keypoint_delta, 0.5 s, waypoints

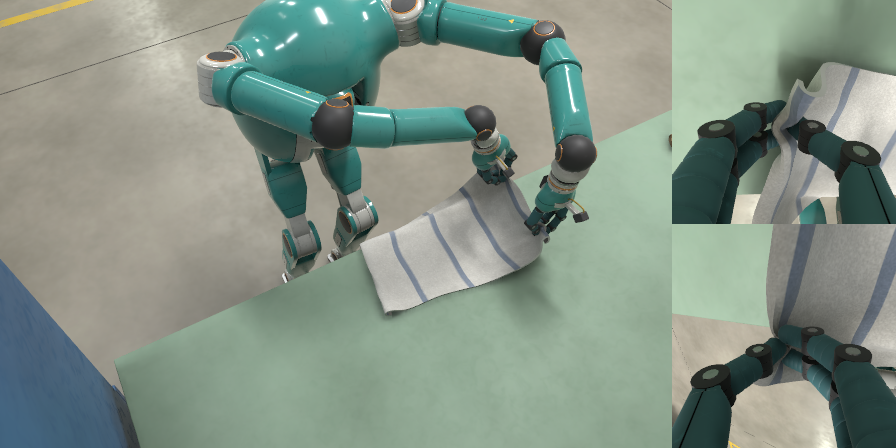R 350 1070 941, 39 90 20, -80 44 -41, 0, tips 0 -7 145, 12 4 146, -12 5 147. L 417 1092 795, -6 100 -3, -88 -7 -46, 0, tips 0 9 146, 12 -4 147, -12 -3 145. Base. Camera 1971, -3 80 60, 100 4 0

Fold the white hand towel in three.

R500500500504498502496502498t500529480i500479488m500475485 L500500500t500469480i500526485m500521487 B500500500
